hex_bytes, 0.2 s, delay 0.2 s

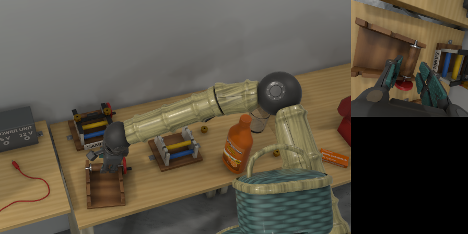R -128 1271 959, -19 94 29, -15 -32 94, 43. Camera 1356, 6 73 68, 100 -8 0

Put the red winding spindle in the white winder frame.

7FA7FB8DB8008008009D7
